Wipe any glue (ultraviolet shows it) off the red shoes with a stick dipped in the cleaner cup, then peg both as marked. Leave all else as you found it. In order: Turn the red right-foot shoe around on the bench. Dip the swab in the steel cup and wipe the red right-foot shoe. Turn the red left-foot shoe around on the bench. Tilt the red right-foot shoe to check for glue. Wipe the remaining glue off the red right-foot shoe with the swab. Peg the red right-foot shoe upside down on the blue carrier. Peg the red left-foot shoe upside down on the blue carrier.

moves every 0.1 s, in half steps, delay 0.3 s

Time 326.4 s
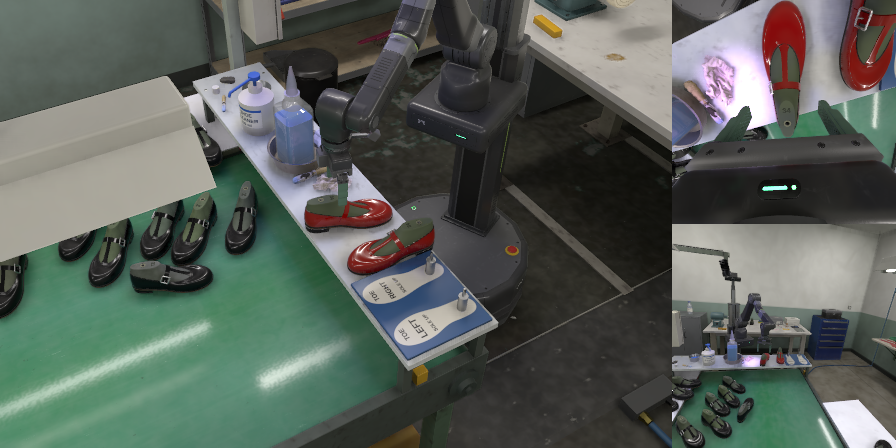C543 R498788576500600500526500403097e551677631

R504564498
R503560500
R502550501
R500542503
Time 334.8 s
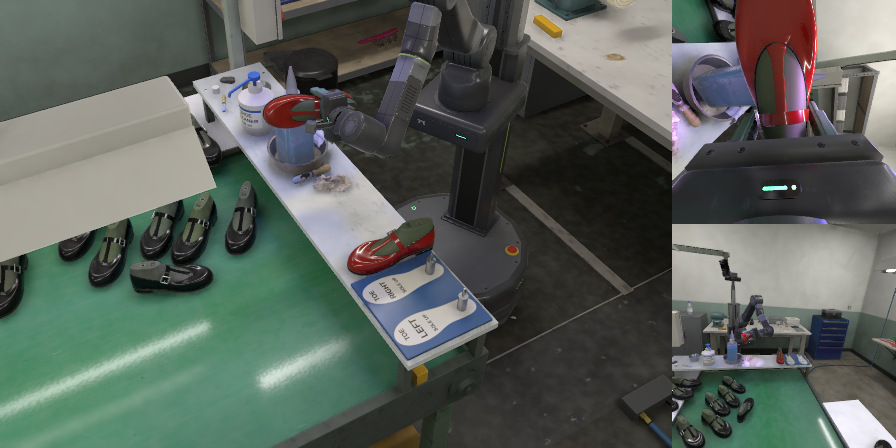C543 R485755620452526584495404527065e553680626

R512510486475498487500
R518518478465496483500
R526524470456496479500
R532530461451496476500
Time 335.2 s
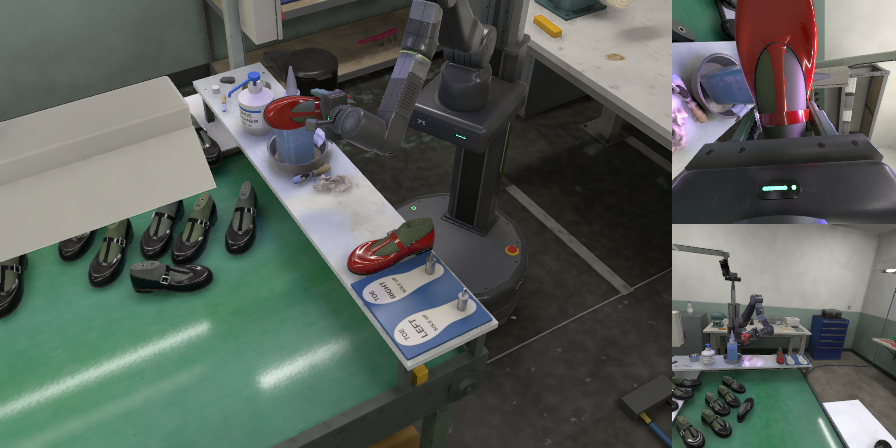C543 R486757618454537581489407536065e554678628

R535530456448496473500
R538532453447498475500
R540532450446500476500
R542536447446500476500
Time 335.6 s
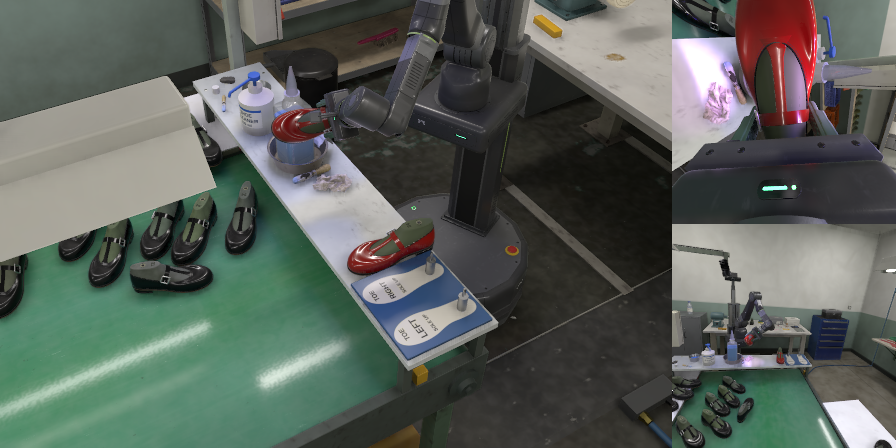C543 R492764610461570561472429564065e559671635

R547538443445502474500
R550544440445504474500
R554554433447506475500
R557568433453508477500
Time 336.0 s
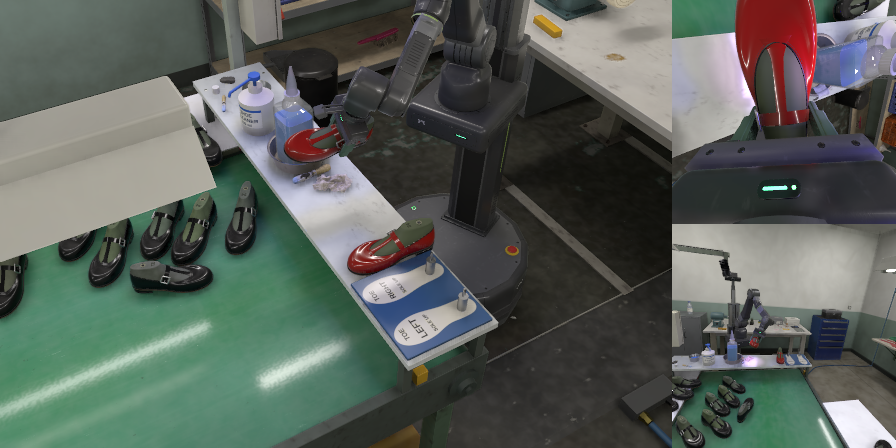C543 R501773598477593528463465586065e562666642

R550584442472506480500
R540594457490502486500
R527590475502500490500
R513578492506498495500
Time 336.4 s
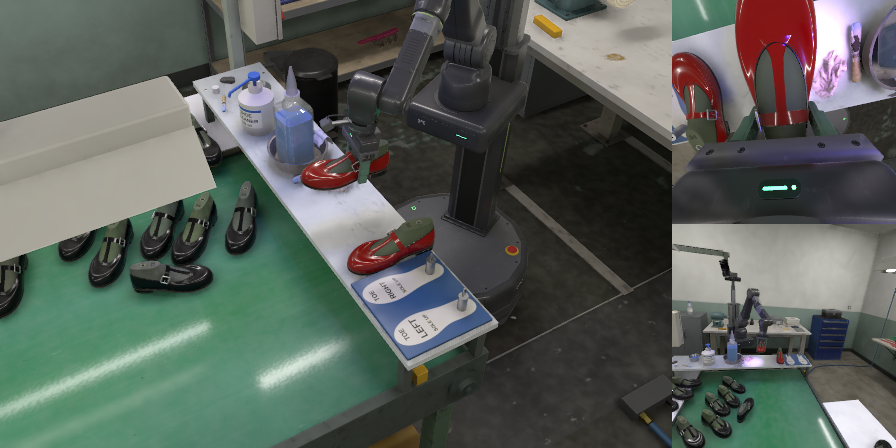C543 R512788584494600497464500593065e561668639

R503560502
R502544504501500498500
R502530504
R500522503
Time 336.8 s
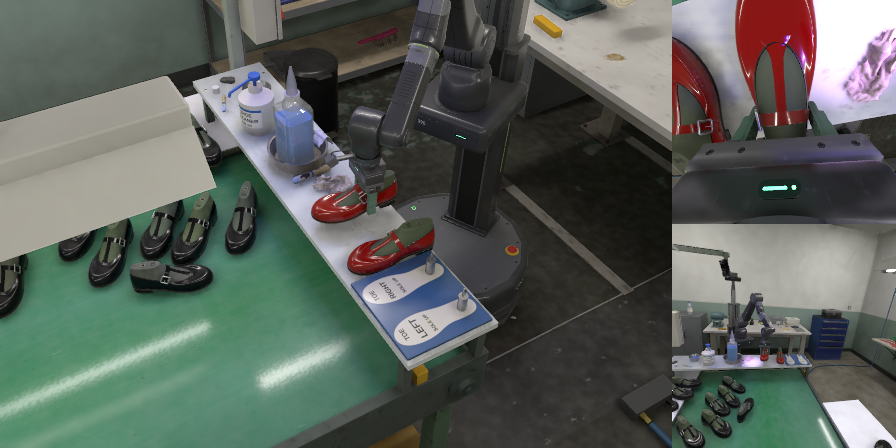C543 R515805581500600500463500593065e557678628

R500510503
hold
hold
R500498500500500500523
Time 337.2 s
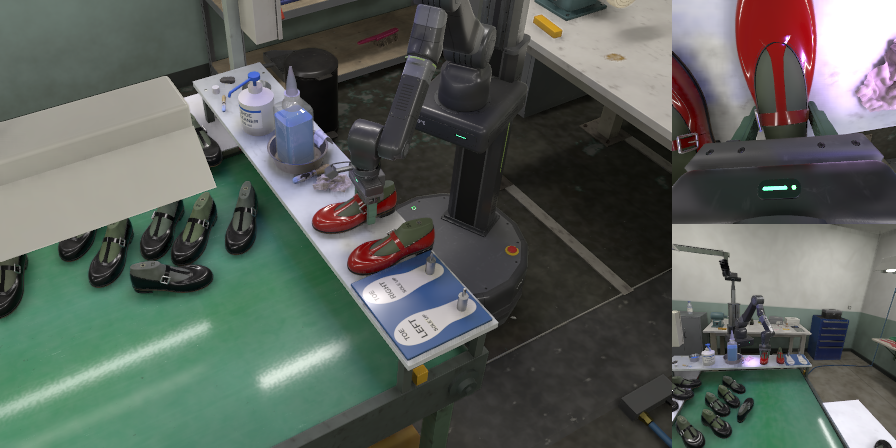C543 R516811581500600500463500593065e555681625

hold
hold
R500496503
hold
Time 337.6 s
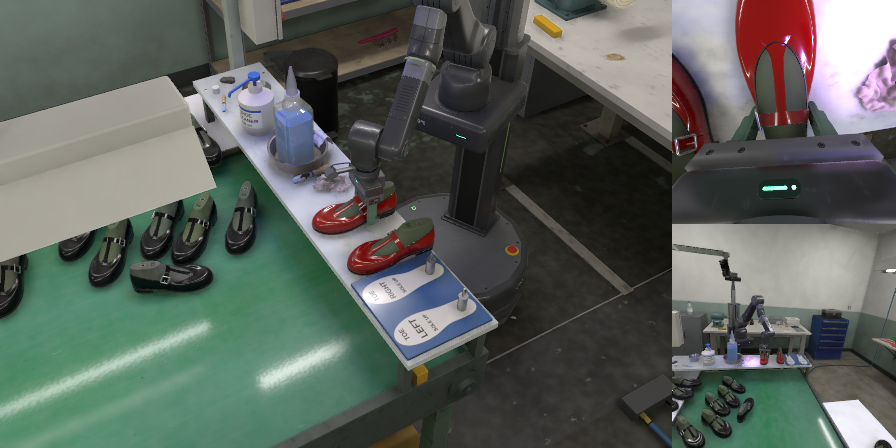C543 R516812581501600500463500593065e555681624

hold
R502498501
R502486501
R500472503
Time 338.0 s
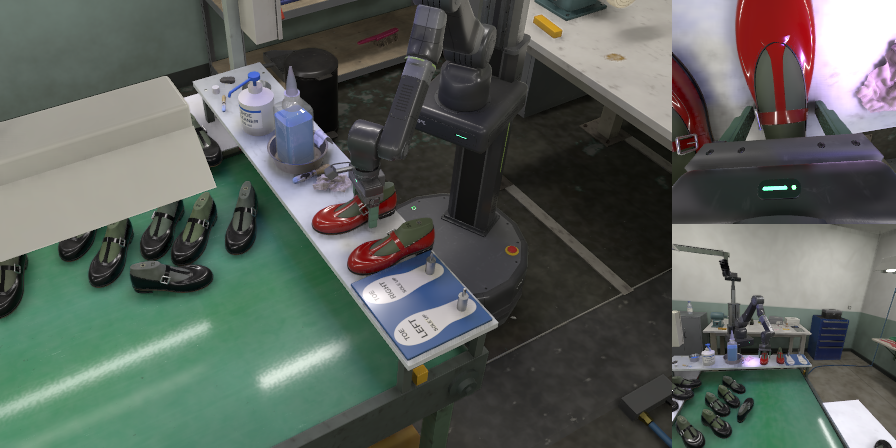C543 R516811581500600500463500593088e555681625

R500450503
R500434503
R502424501
R502428501
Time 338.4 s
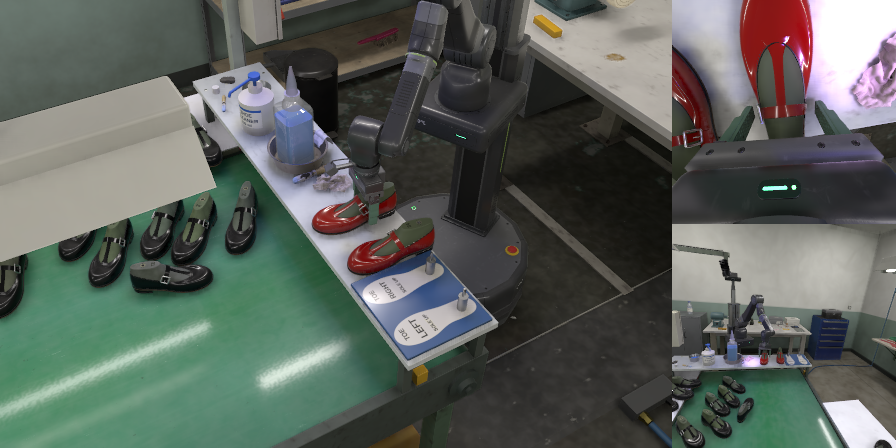C543 R516806581500600500463500593088e556678628

R500444500
R499462502
R500480503
hold
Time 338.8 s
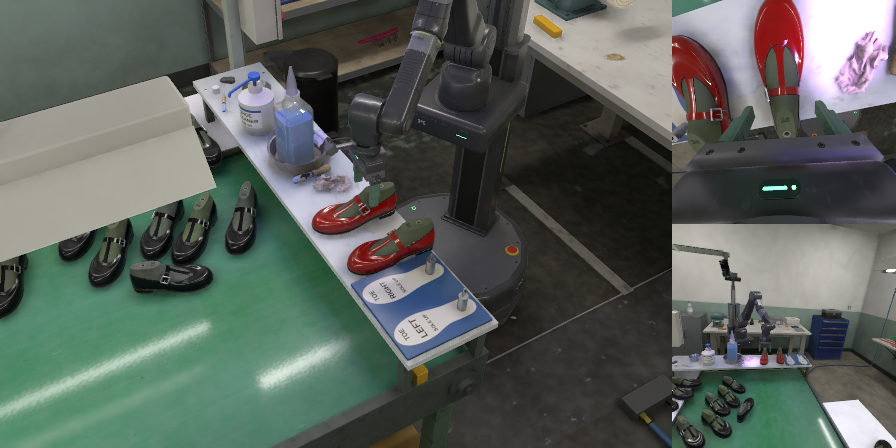C543 R516791581500600500463500593088e560671634

R502500501
hold
hold
hold
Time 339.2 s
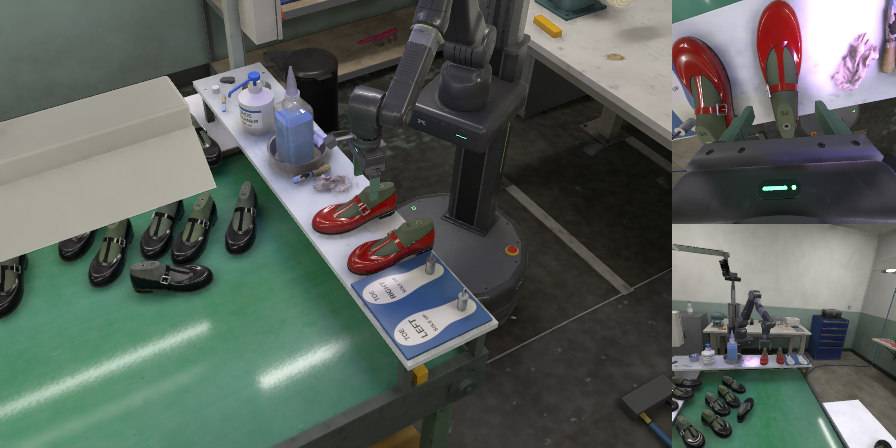C543 R516789581500600500463500593088e560670636

R513492506502496501500
R526486511503492502500
R537484514505480506500
R544486511510468510500
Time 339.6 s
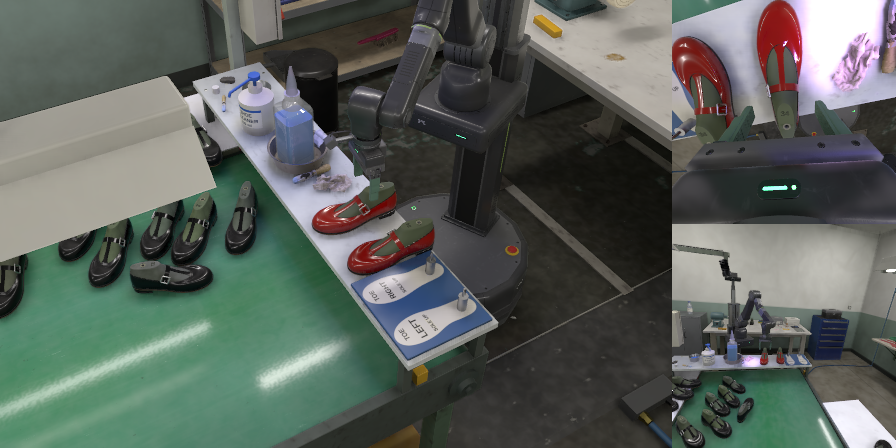C543 R516788581500600501462500593088e561670636

R549490507518454515500
R549494503525440520500
R549498496532428525500
R550502491538420526500
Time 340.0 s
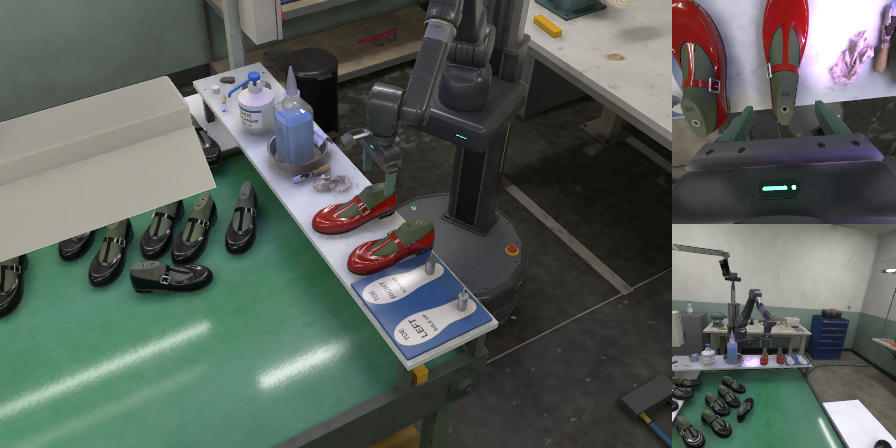C543 R525786583492599508443489581088e568667637

R548504487543416530500
R546506483544416531500
R544506479546418532500
R542506478549420532500
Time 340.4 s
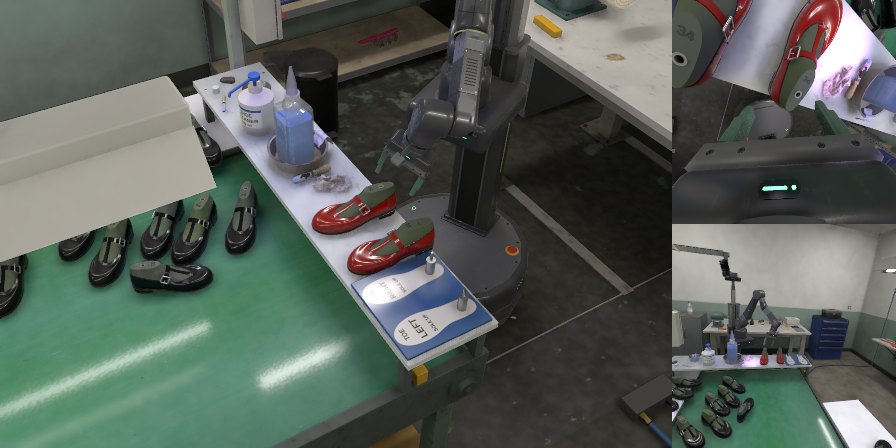C543 R536786581463591522414458530088e580669630

R539508476550420533500
R538508473551422536500
R540510472552424537500
R540510467554424538500
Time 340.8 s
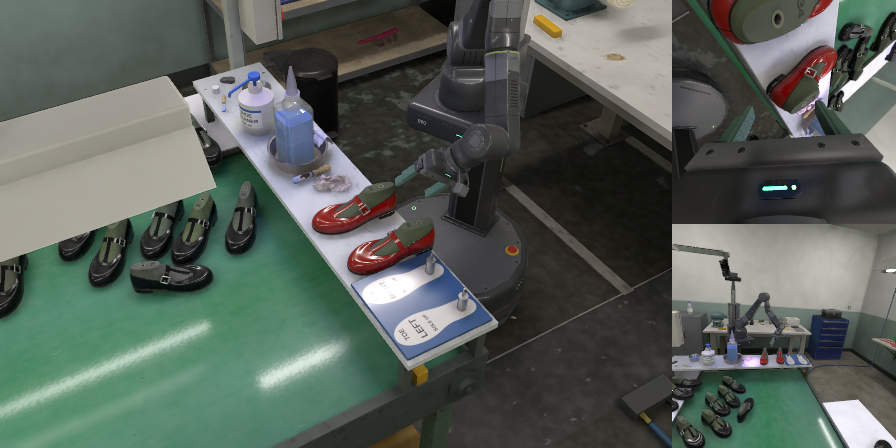C543 R545788576430570518430441460088e593676622

R540514464553426540500
R538518463553430540500
R531522463550438537500
R522524464542448534500
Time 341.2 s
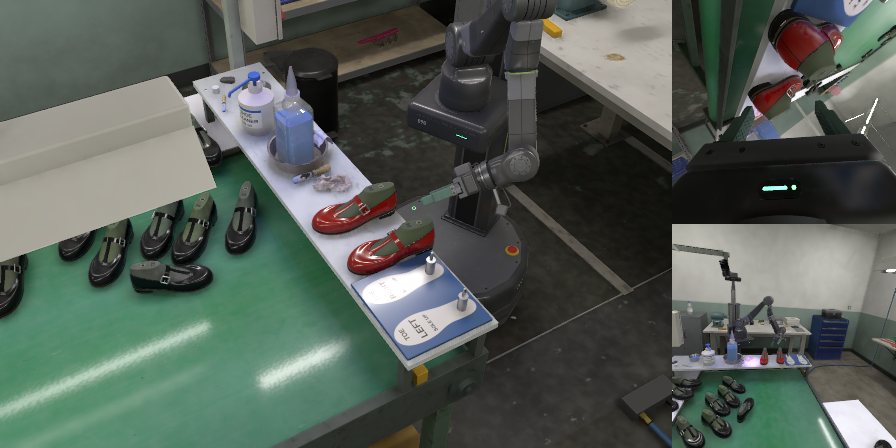C543 R554790568410543495484455412088e604685614

R512526469534460529500
R500528476526470523500
R490526483518482515500
R487520491511490508500
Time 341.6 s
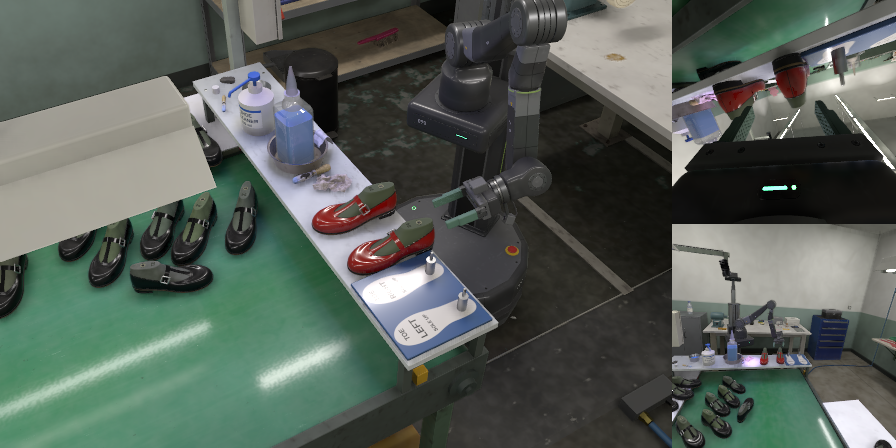C543 R560796560408525469529488405088e607696607

R491510496505496503500
hold
hold
hold
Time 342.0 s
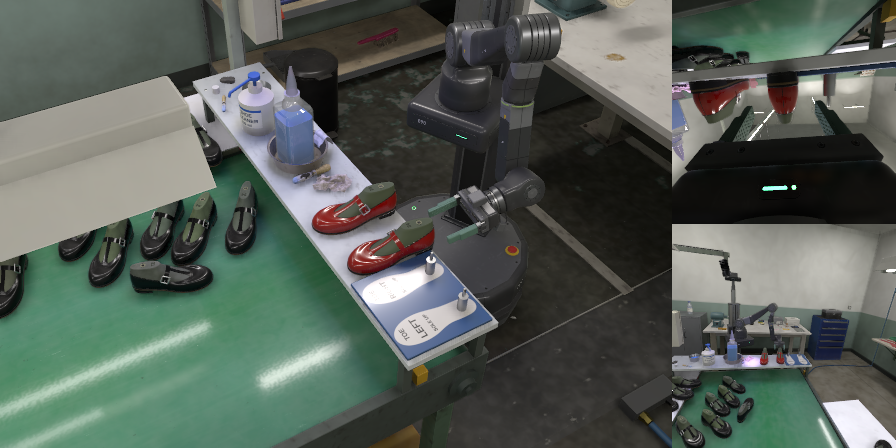C543 R558801557410521463538500407088e604701603

R485502497
R466506489
R445512481
R433514477
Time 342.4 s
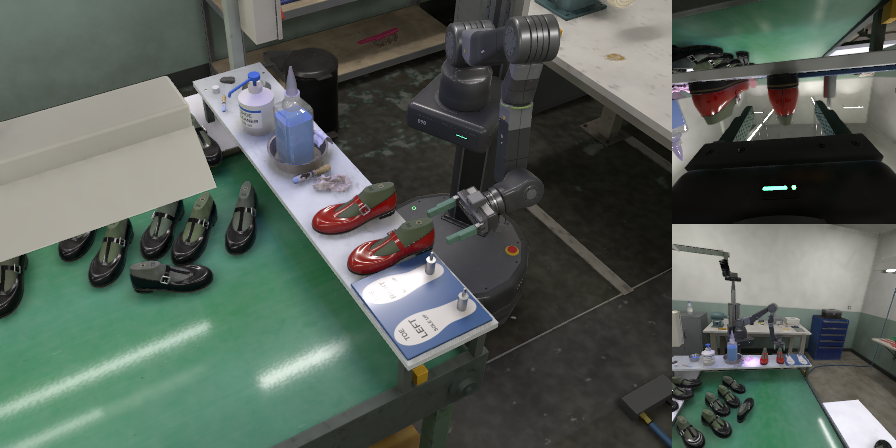C543 R557801557410521463538500408088e603701602

R436512480
R449508482
R462506485
R468506490
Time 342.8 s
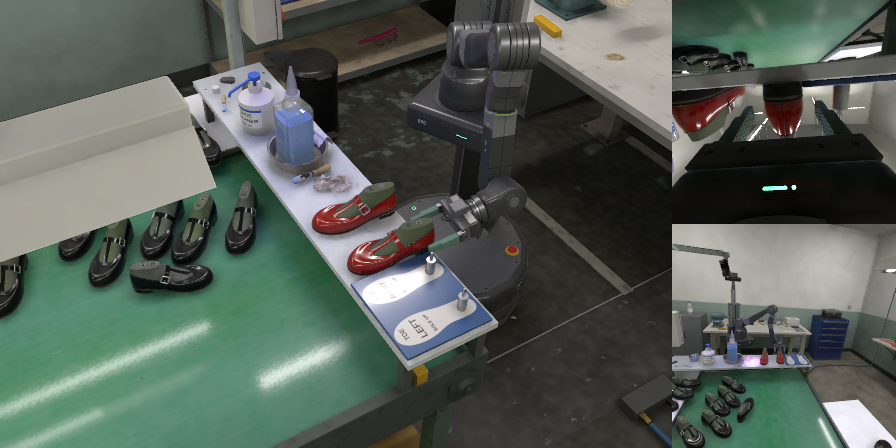C543 R544804552409521463538500407088e592705599

R482504495
hold
hold
R500496503499498502460
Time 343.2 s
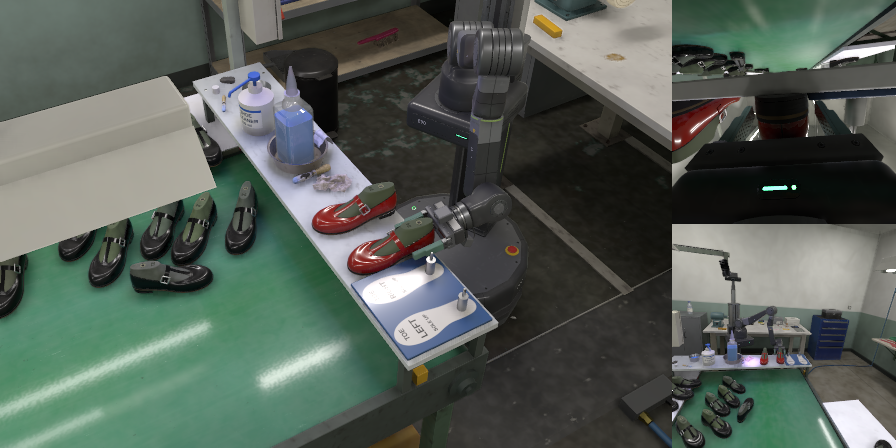C543 R537805549409521463538500407088e586707598

R499498504499498502460
R499498504498500499460
R499498502
hold
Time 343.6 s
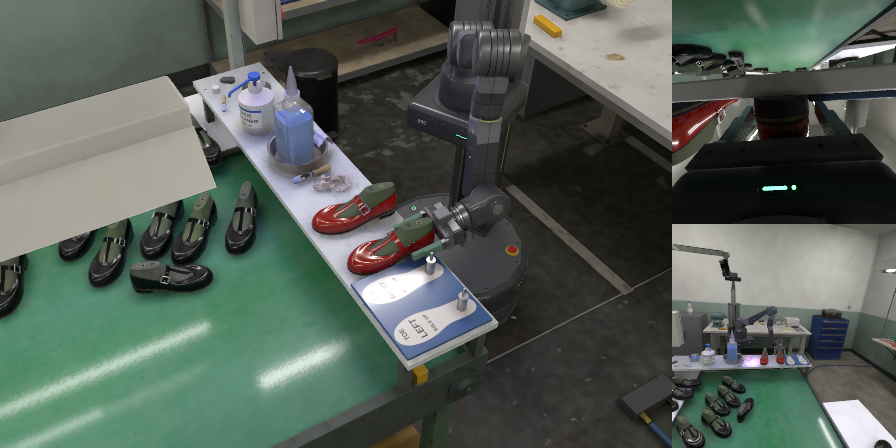C543 R537805549410520462539500408088e585707598

R500498503500500500460
R500498503500500500490
R500498503500500500490
R500498503500500500490
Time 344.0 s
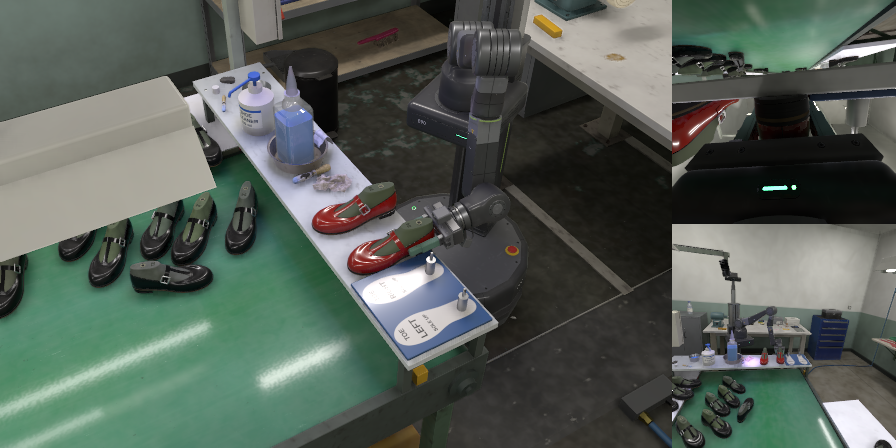C543 R537805549410521462538500408060e585707598

hold
hold
hold
hold
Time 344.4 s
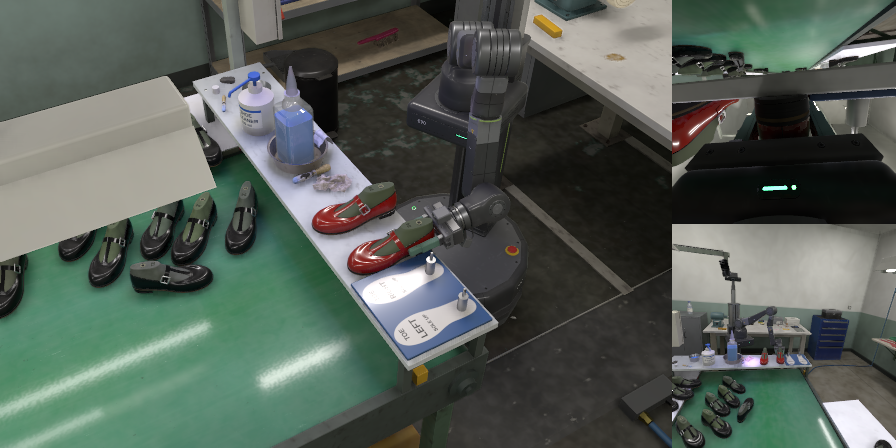C543 R537805549410521462538500408060e585707598

R500484503
R500466503
R497438505496500502500
R491418513495502504500
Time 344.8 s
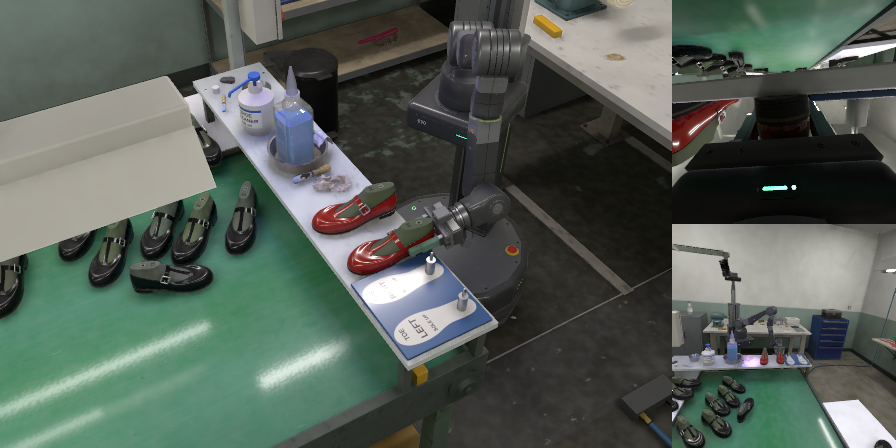C543 R537805549410521463538500408060e586706599

R471408534502504504500
R453410557511506505500
R437426576521508508500
R429442587530510509500
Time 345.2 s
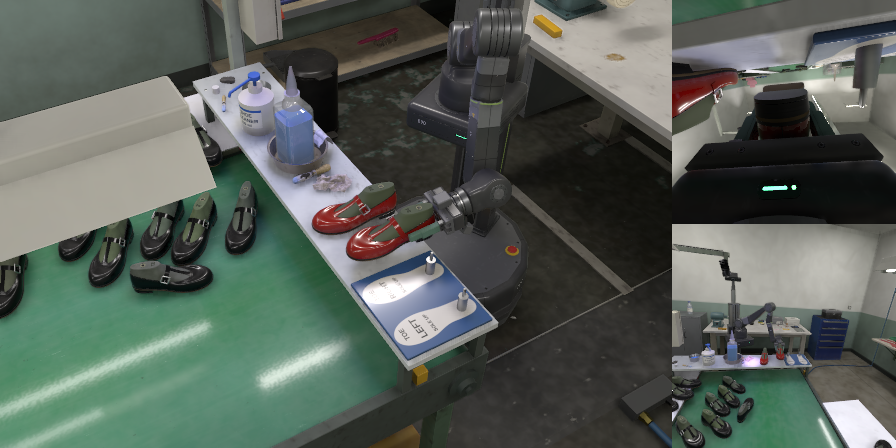C543 R535790552409521464537500407060e584693607

R424456591537510506500
R422462594540510506500
R422468597541510504500
R422470597541510504500
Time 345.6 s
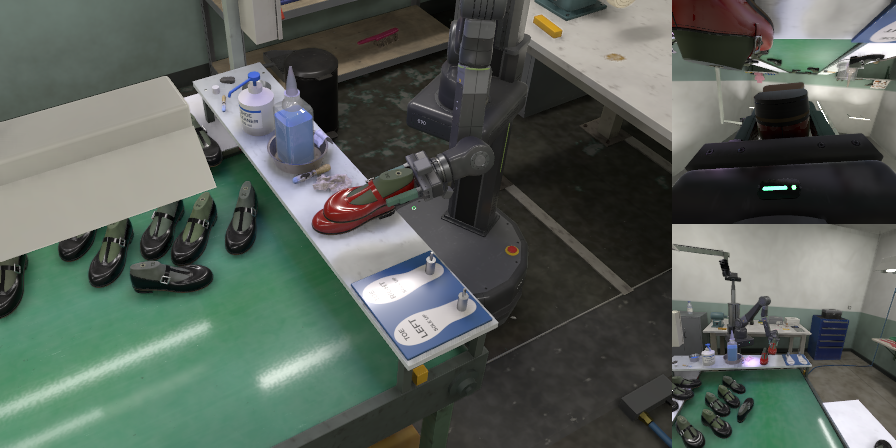C543 R522778567407523473532518407060e578682616

R425472594542510503500
R430476590540508502500
R440480578534508500500
R452482562527506500500
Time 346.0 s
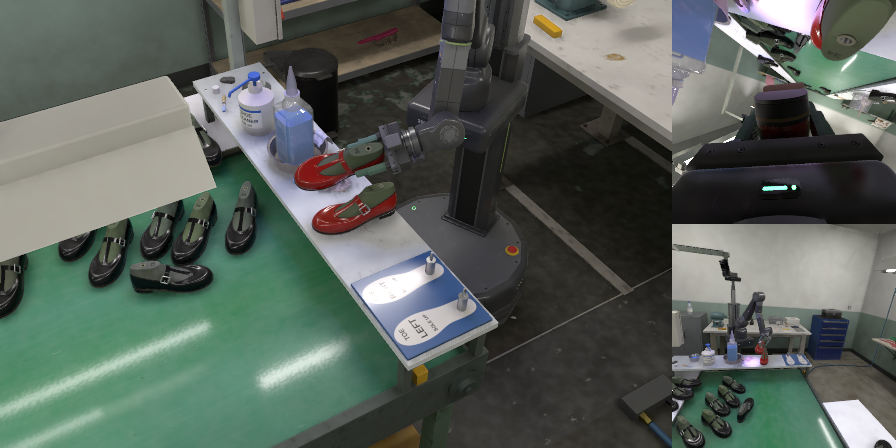C543 R503771590405528489524551417060e566671631

R470486540520504499500
R483492525514500500500
R495494511
hold
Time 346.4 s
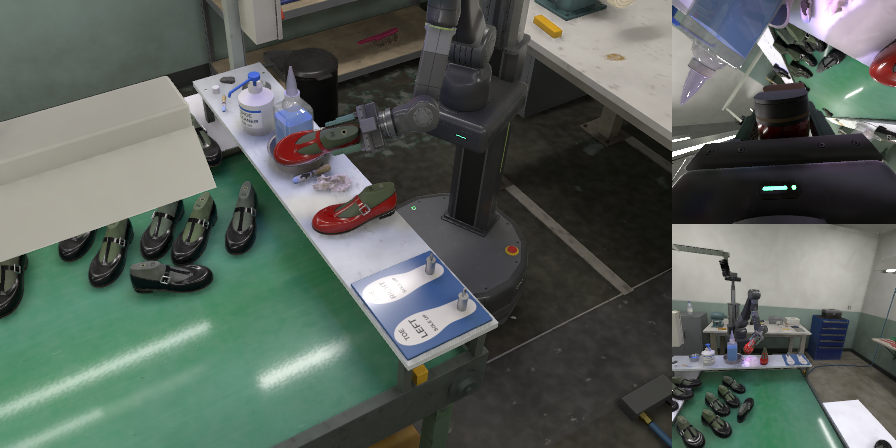C543 R492768603405532500522567429060e561668639

R502496501
hold
R502496501500500503500
hold
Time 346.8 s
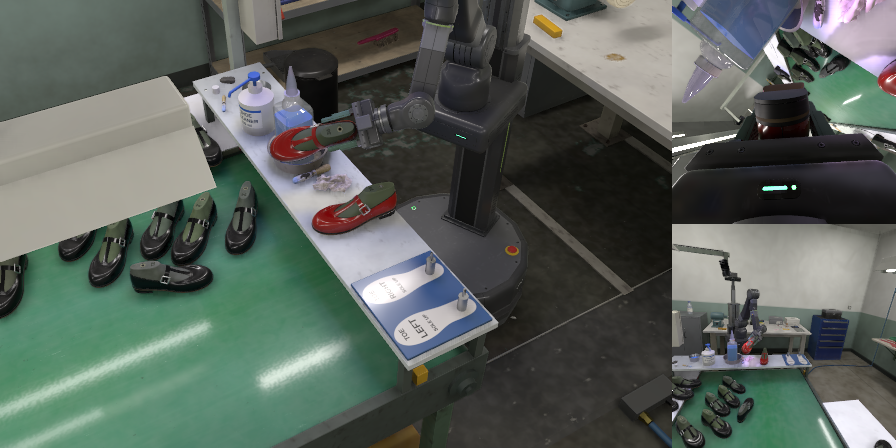C543 R491768605405532500523569431060e560667640

R504496498498500503500
R509498491490502503500
R519500477482500505500
R532502459477496506500
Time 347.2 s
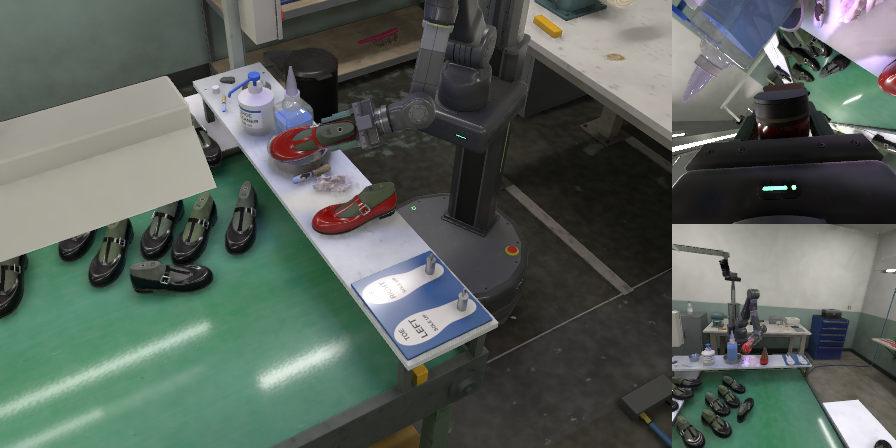C543 R491768604405531500522569431060e560667640

R546506442471494504500
R557508425463494504500
R566510412456492503500
R572516404453490501500
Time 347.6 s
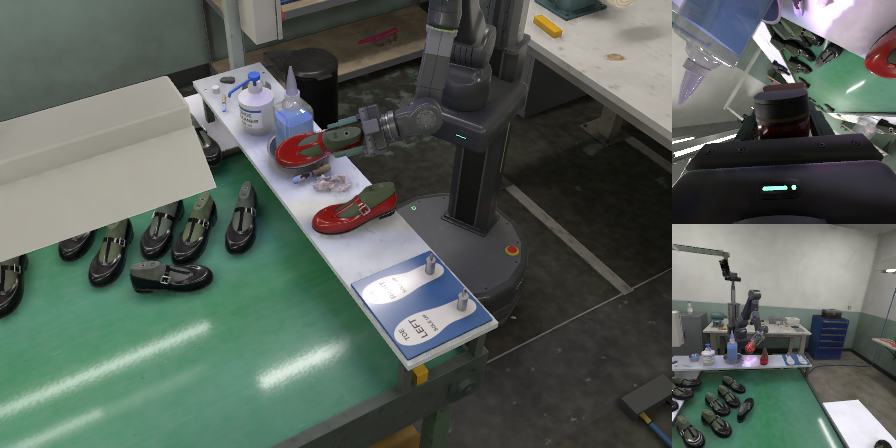C543 R497769596404529494522557421060e563670635

R573518402453490501500
R572520404454490499500
R571526406458490497500
R570534410462490495500
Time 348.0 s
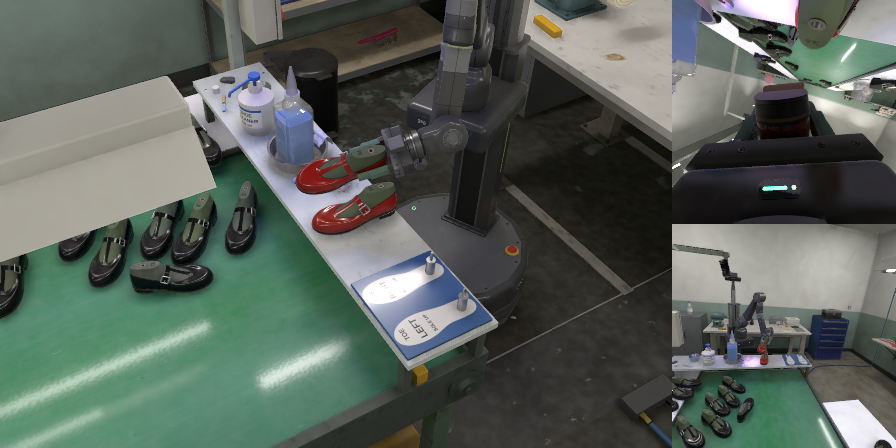C543 R512773575405524479527528408060e571676624

R566548417471490497500
R556566427482490497500
R540576447494492498500
R521578473503496500500
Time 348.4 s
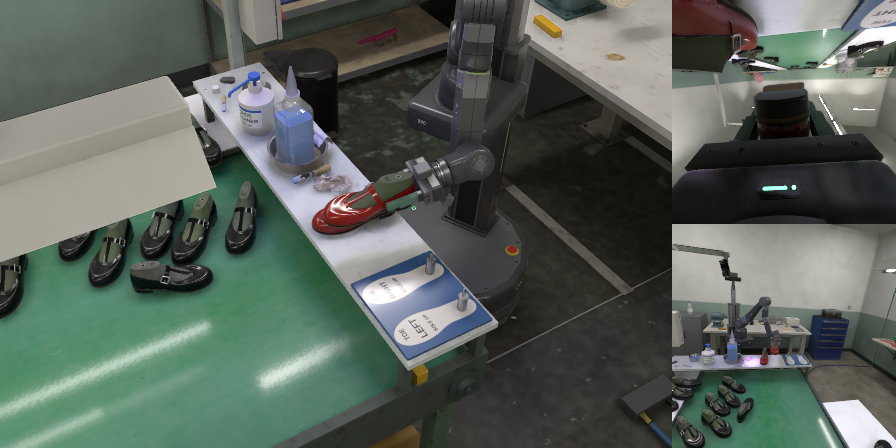C543 R527781555408519466534501406060e580687612

R507566493504498501500
R502550501
R499536504
R499526504
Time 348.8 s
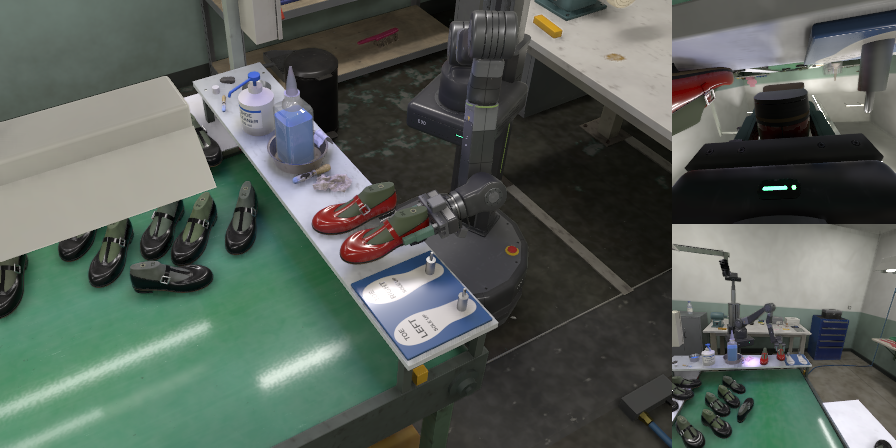C543 R533798547409520463538500408060e583701601

R498516503
hold
hold
R500496503
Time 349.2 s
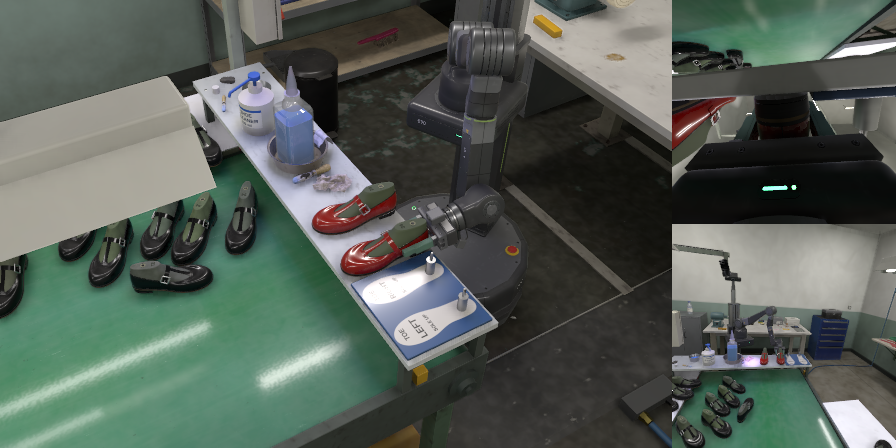C543 R533805547410521463538500408060e582707598

hold
R500498503500500500528
hold
hold
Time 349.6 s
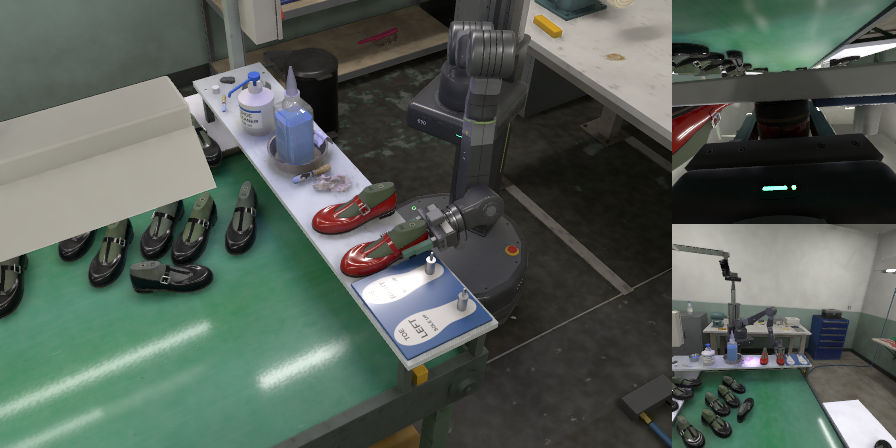C543 R533805547410520463538500408060e582707598

hold
hold
hold
R507496505
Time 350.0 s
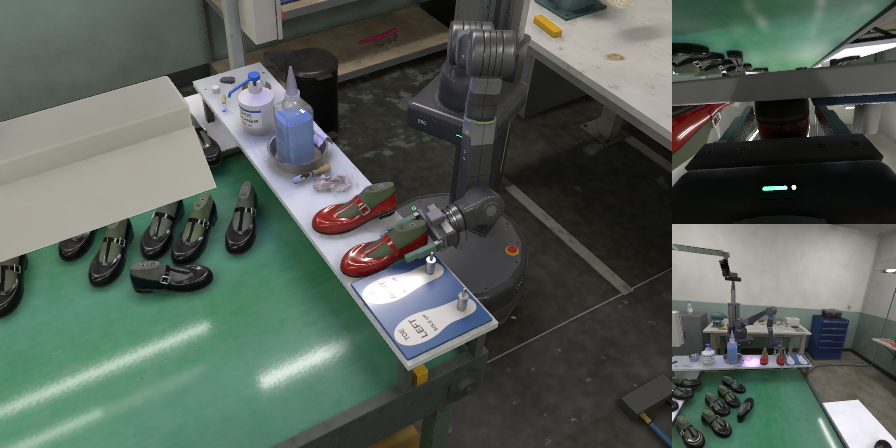C543 R533805547410520463538500408088e582707598

R518494510
R535490517
R553486525
R567482530
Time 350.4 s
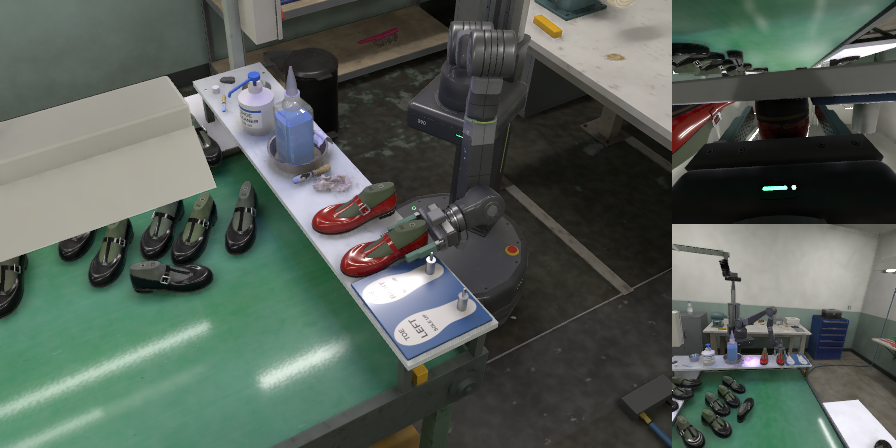C543 R535805548410521463538500408088e584707598

R570482532
R561484528
R542490520
R522494513
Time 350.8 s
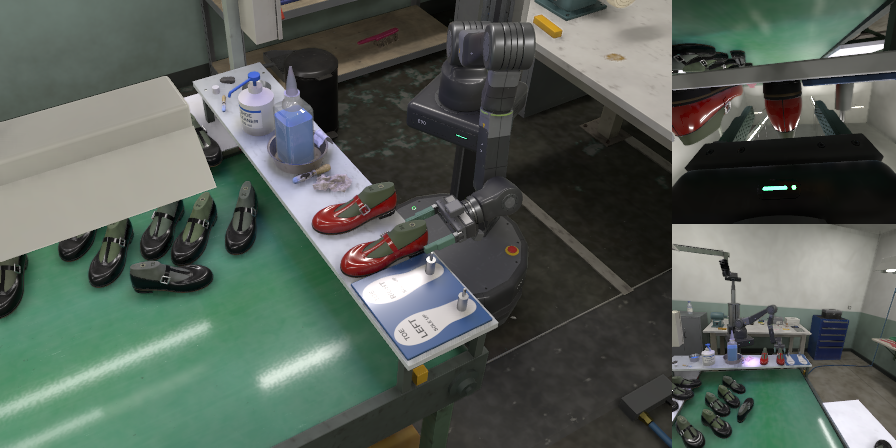C543 R548802553410521462539500408088e595703601

R507496507
hold
hold
hold
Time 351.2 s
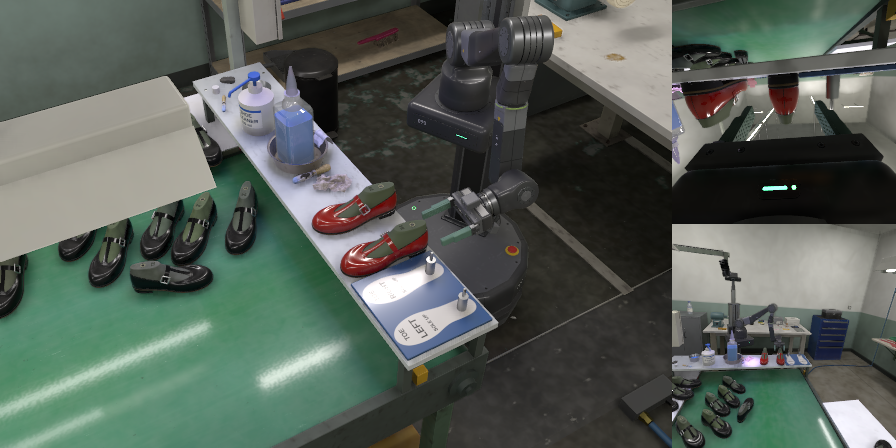C543 R555800556410521463538500408088e601701602

R499482504497500500460
R499462509496500499460
R492436521494502498460
R484418537496504499500
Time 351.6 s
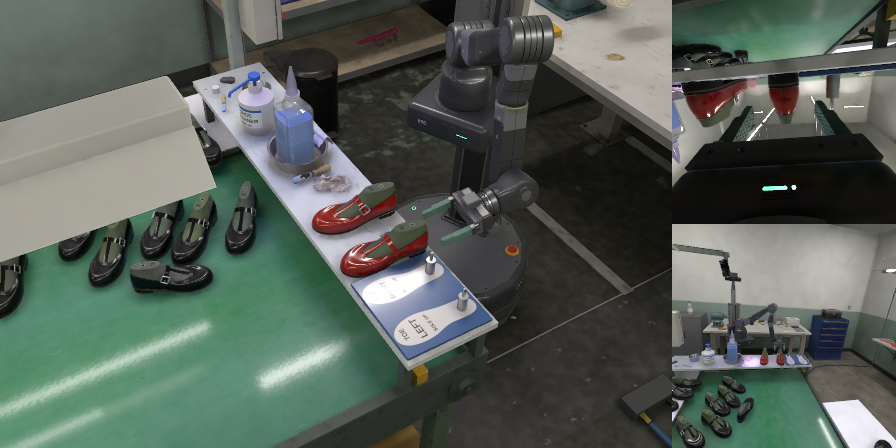C543 R555799556410520462538500408088e601700603

R472412564502510501464
R464418590507518500500
R456432608514524498500
R451446619520528497500
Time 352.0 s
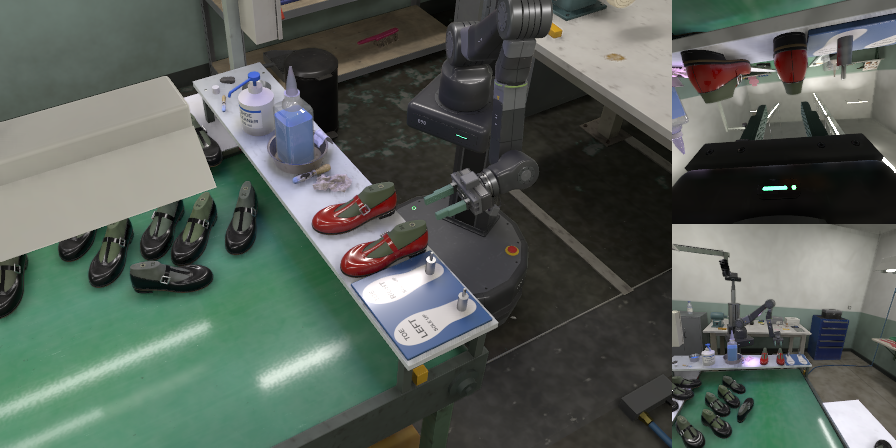C543 R551784564408520465535498406048e599686613

R447456624522532496500
R446464626523534494500
R446472629523538492500
R445478630521542491500
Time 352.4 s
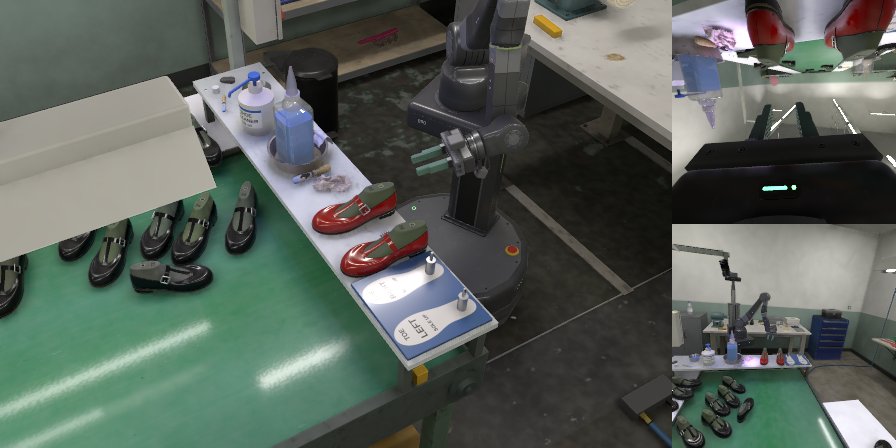C543 R541771588404525486517509402033e595671627

R445484630519546487500
R442488631517548483500
R444490629512552479500
R445494627506558477500
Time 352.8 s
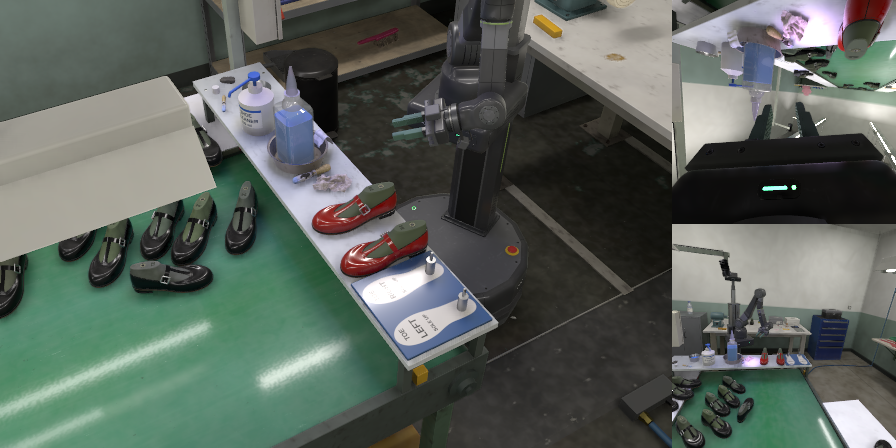C543 R530766616407532519489525404033e589663639

R447498621500560476500
R448500615496562475500
R449502608490564476500
R449504601484564477500
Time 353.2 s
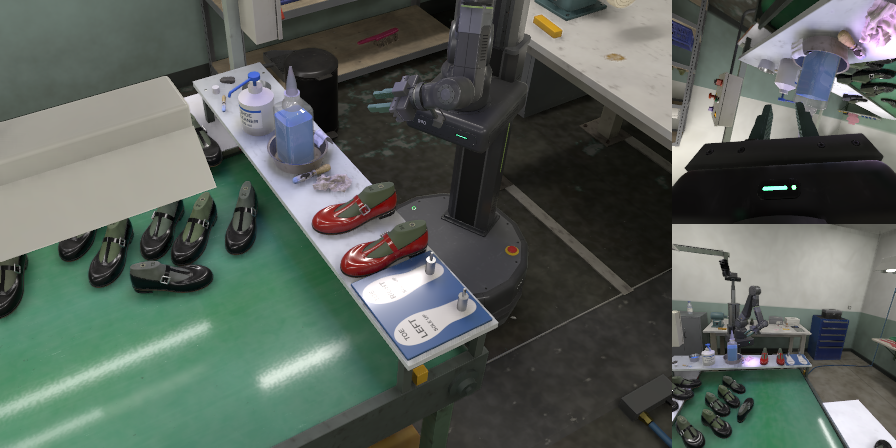C543 R518765642429545554457534416033e578659649

R448506595481564479500
R446506594478562479500
R438510591472562480500
R432512589467562484500
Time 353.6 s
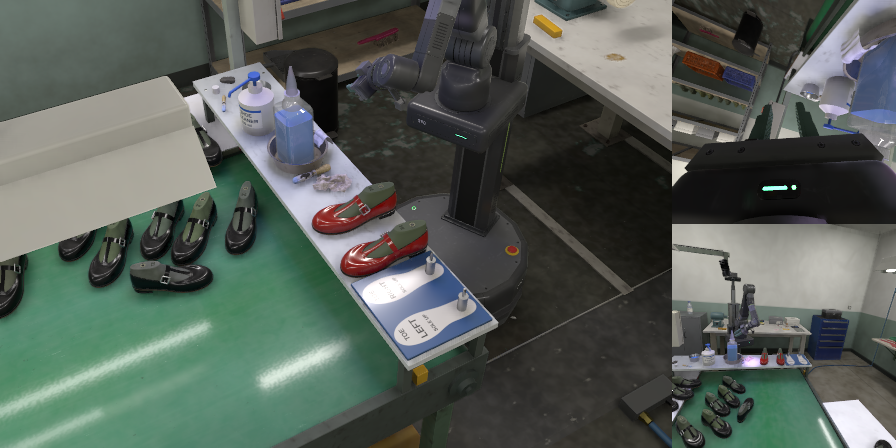C543 R507765664469561573429536440033e565657659

R425514586462560488500
R418516582460554491500
R410518576459548496500
R403520571460542501500
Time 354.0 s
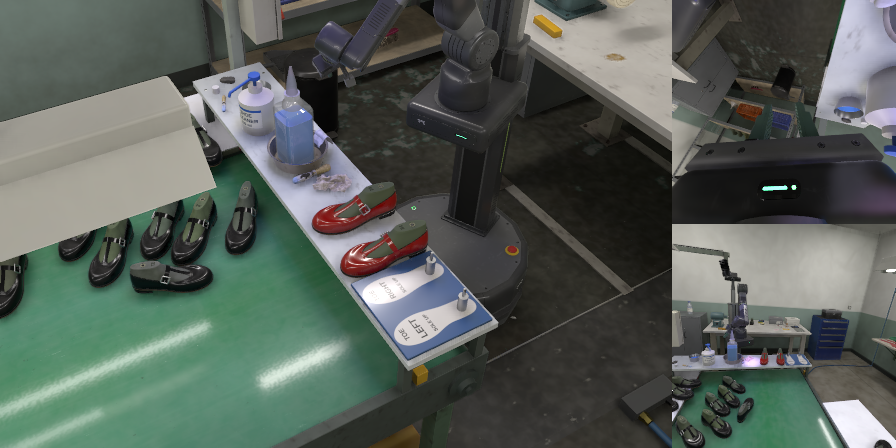C543 R492768683510579560412536467033e549658670

R400522566461534507500
R394524560461528510500
R388526551465520512500
R384530543466514513500
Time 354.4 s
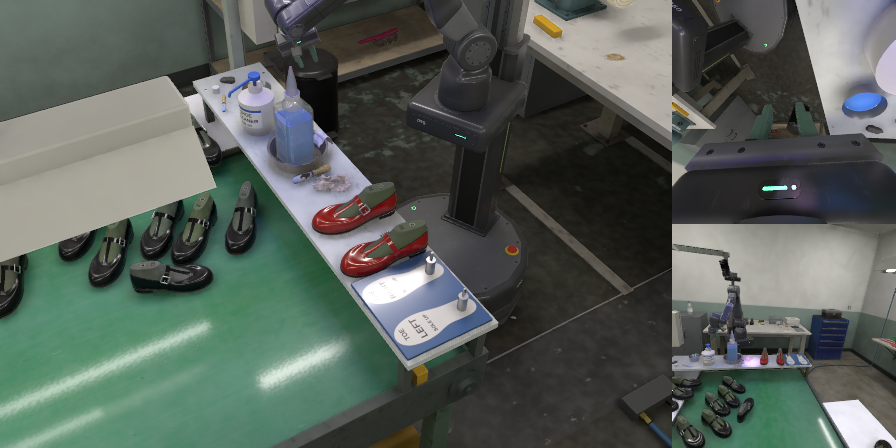C543 R472773699525593528405529487033e533665682

R381534534470510515500
R379538523473506518500
R379544508478500521500
R381548495482496519500
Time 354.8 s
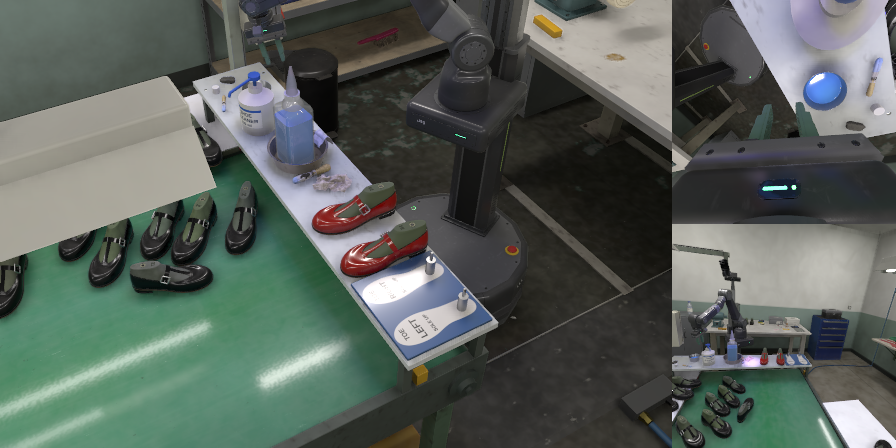C543 R450778708520598503402520492033e520673691

R394548484489494516500
R412544475495494514500
R441532473499496509500
R463522479500498507500
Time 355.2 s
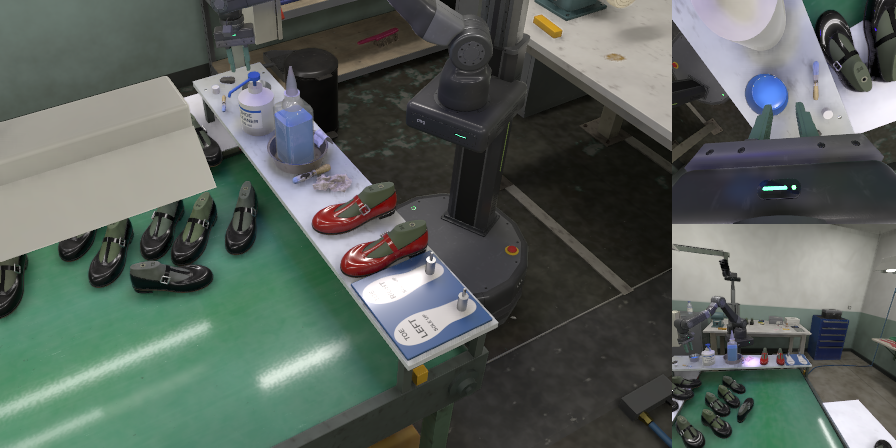C543 R421789709506599487401505490033e501694698

R484510489
hold
hold
R503498500
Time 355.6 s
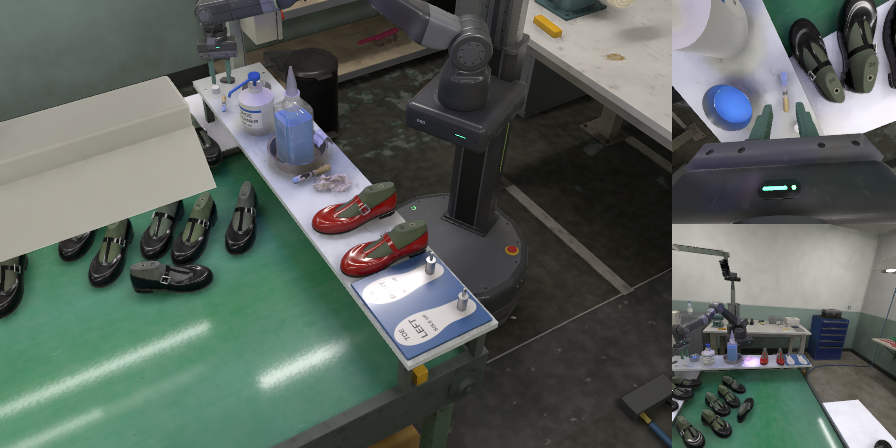C543 R411795705502599486401500488033e495702696

hold
hold
R504498498
hold
